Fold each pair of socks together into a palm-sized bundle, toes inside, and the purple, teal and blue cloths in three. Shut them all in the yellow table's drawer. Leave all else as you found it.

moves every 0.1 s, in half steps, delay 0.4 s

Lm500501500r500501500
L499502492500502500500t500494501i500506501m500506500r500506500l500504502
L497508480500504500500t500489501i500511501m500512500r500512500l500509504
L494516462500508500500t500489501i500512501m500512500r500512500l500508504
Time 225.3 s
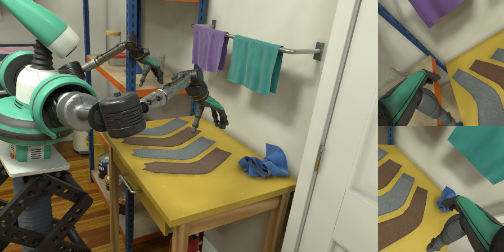C522 R526614527500600500577500564096t515488623i521606624m504606625r487607622l472604602e470573435 L463611644499600499423499436096t515512623i521394624m504394625r487393622l472396602e371604639

L491524443500512500500t500488500i500512500m500512500r500512500
L489530429500516500500t500488500i500511500m500512500r500512500l501505503
L489532425500516500500t500488500i500511500m500512500r500512500l501510503
L491532425500516500500t500494500i500502500m500502500r500506500l500510502
L495534424500518500500t501479498i500510499m500505499r500505500l500509501
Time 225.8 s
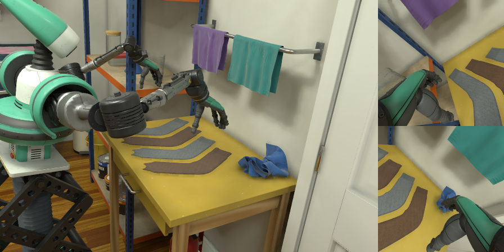C522 R526614527500600500577500564096t515488623i521606624m504606625r487607622l472604602e470572435 L463613639499600499420499440080t515501624i521406626m504406625r488405622l472404606e371606639

L497536424500518500500t500497500i500504500m500504500l499500499
L497536424500516500500t500491499i500507499l499502498
L499536425500516500500t499506500i500499500l499499499
L501536427500518500500l500502500
L503536427498518500500t500505501
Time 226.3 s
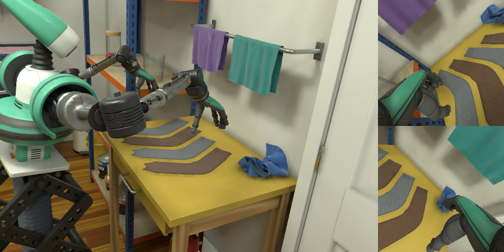C522 R526614527500600500577500564096t515488623i521606624m504606625r487607622l472604602e470572435 L461622619500600500412500452048t516482624i521420625m504417625r488418622l473417611e369612638

L505538426498516500500e516516487
L505538428500516500500
L507538428500516500500
L509538428500516500500
L509540428500516500500
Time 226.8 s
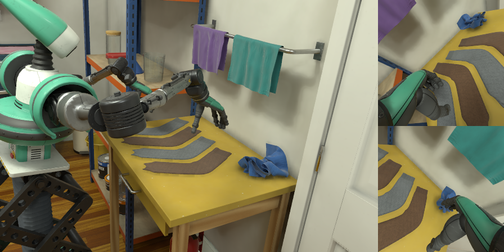C522 R526614527500600500577500564096t515488623i521606624m504606625r487607622l472604602e470572435 L461631600500600500406500466049t515485624i521421625m504421625r488420622l472418609e372618634

L512540429500518500500
L514540429498518500500
L514540431498516500500
L514540433500516500500
L514534443500512500500
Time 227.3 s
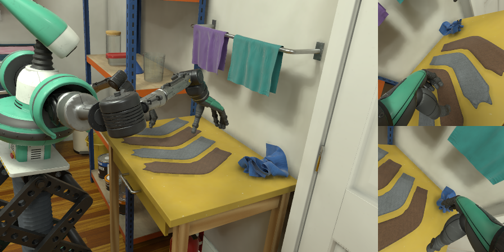C522 R526614527500600500577500564096t515488623i521606624m504606625r487607622l472604602e470572435 L463642581500600501402500480050t515486625i521421625m504421625r488420622l472418609e378623630

L510524460500508498500
L505514479500506498500
R498498500 L501506492
hold
L500498500
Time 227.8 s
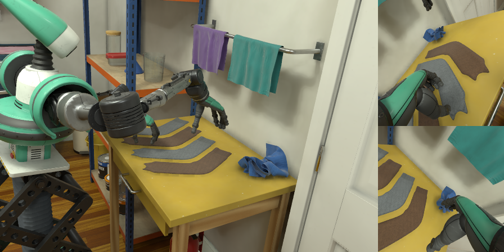C522 R526614527500600500577500564096t515488623i521606624m504606625r487607622l472604602e470572435 L467651564499600500400499494050t515486625i521421625m504421625r488420622l472418609e385628622

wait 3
L501500496 B500500502
L503500491500502500500 B500500505
L504500487500504500500 B500500509
L508498485500506500500 B500500513
L509498480500506500500e515492494 B500500516
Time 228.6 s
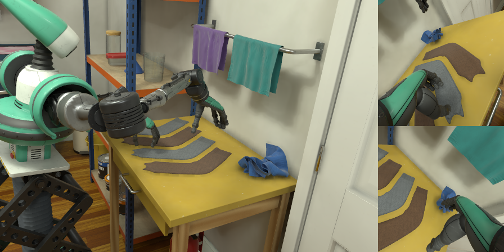C522 R526613527500600500577500564096t515488623i521606624m504606625r487607622l472604602e469573435 L467653562500600500400500496050t515486625i521421625m504421625r488420622l472418609e386629621

L511500476500506500500 B500500518
L510500472500508500500 B500500520
L512500470500510500500 B500500521
L514498470500510500500 B500500522
L514498470500510500500 B500500523
